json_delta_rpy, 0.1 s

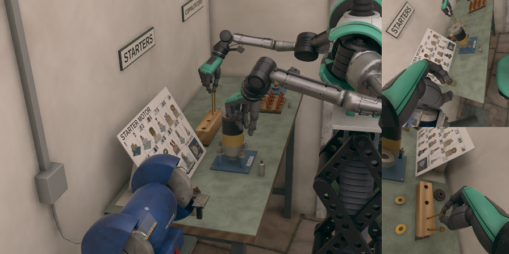R 564 -285 175, -1 0 -100, 51 86 0, 0, tips 15 37 124, 16 58 125, 7 44 67, -10 40 59, -21 40 54. L 273 370 343, 0 -1 -100, -64 77 -1, 24, tips 15 -27 124, 23 -67 125, 6 -66 125, -10 -41 66, -21 -39 60. Base. Camera 5 1592 956, 30 -85 -44, -95 -31 -5

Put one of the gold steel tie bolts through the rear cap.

{"right": {"position": {"x": 0.0, "y": 0.5, "z": 21.5}, "rotation": {"roll": 0.0, "pitch": 0.0, "yaw": 0.2}, "middle": {"middle_x": 0.1, "middle_y": 0.1, "middle_z": -1.5}}, "left": {"grip": 0.26}}
